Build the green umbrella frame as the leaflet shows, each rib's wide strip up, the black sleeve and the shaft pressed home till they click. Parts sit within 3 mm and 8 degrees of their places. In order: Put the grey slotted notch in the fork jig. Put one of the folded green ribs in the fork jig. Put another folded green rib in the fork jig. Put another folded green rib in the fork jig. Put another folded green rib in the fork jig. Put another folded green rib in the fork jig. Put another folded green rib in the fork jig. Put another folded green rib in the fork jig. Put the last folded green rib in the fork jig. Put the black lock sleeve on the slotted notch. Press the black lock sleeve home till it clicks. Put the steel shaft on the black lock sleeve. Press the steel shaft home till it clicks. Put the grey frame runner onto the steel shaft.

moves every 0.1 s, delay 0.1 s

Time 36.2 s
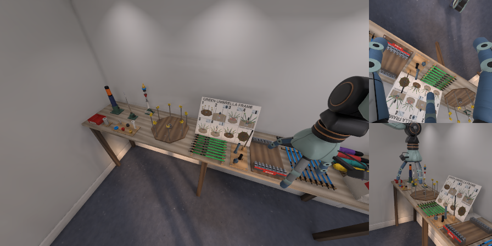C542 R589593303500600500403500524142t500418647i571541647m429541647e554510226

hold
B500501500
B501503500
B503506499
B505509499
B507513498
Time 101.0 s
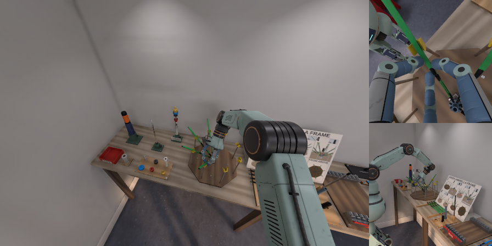C542 R533653341465577446496556583018t500479646i509505646m481509647e555560300

hold
Ri498499499m501500500
Rt500501500i499500500m500499500
Rt500498500i502501500m498501500
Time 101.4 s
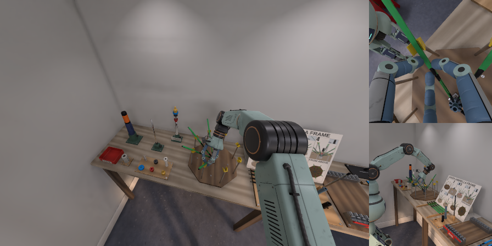C542 R533653341465577446496556583019t500479646i509505646m481509647e555560300

Rt500495500i504502500m496503500
Rt500493500i511506500m495504500
Rt500495500i512507500m498503500
Rt500501500i509505500m500501500
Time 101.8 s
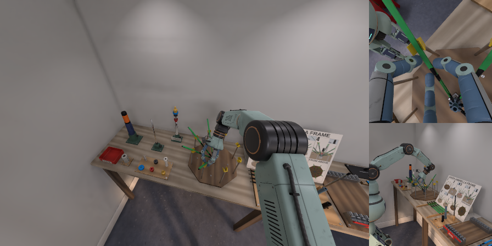C542 R533652341465577446496556583030t500473646i515509647m477512647e555560300

Rt500502500
hold
R501500499
hold
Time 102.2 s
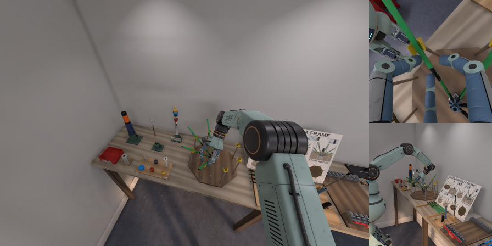C542 R534653341465577446496556583034t500475646i522512647m478512647e555560300

R502498501
R504495503
R507491504501498501500
R514487503503495502500
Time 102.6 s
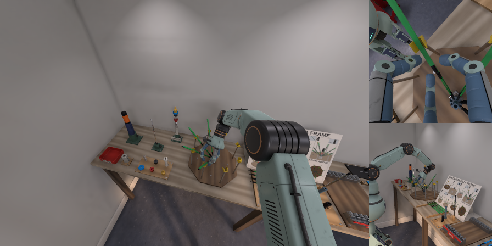C542 R535650342465577446495556583034t500475646i522512647m478512647e556559300

R523483501507492503500
R532480497510488505500
R541478492513483506500
R548476489516479507500
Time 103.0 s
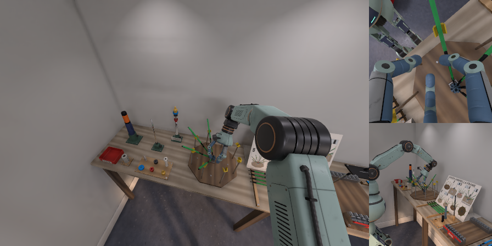C542 R549642341469582452476542588034t500475646i522512647m478512647e562550294

R551476486517476507500
R553478485517474506500
R554482484516473505500
R551491485515473504500
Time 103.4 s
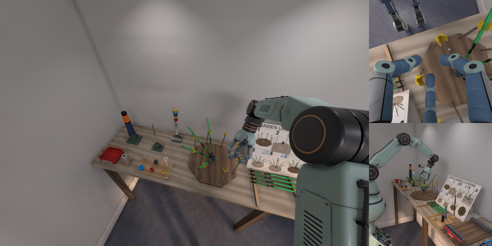C542 R572633335476590464442517580034t500475646i522512647m478512647e568538283

R550501486516472503500
R549513486515471502500
R547524487514471501500
R545533487513471501500
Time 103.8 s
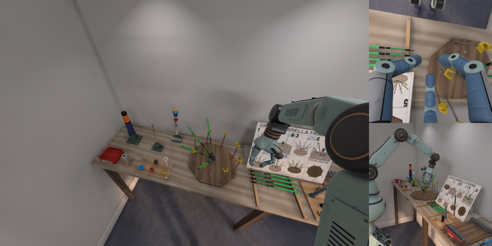C542 R594638329485596476413498549034t500475646i522512647m478512647e575533276

R544537487513471500500
R545540487513470498500
R544540487512470497500
R541539488510473496500
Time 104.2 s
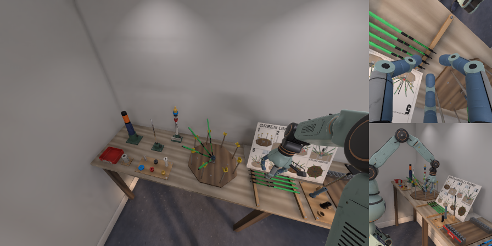C542 R613654324493599489400494507034t500475646i522512647m478512647e583535275

R537538490509476496500
R528533492507480496500
R520527494505486497500
R513521496503491497500
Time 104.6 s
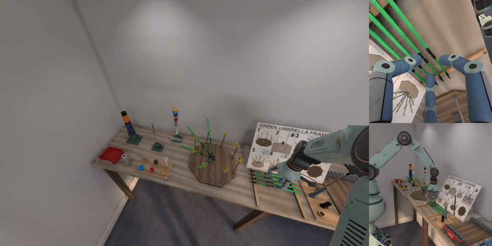C542 R627669320499600499403499476034t500475646i522512647m478512647e591541276

R506513499
R501506500501499499500
R500502500
R500501500500500500500
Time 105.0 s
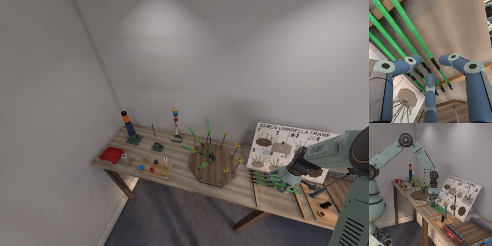C542 R628672320501600500404501473034t500475646i522512647m478512647e592543277

hold
hold
Rt500505500i496498500m504498500
R500501500
R500503500t500501500i499499500m502500500
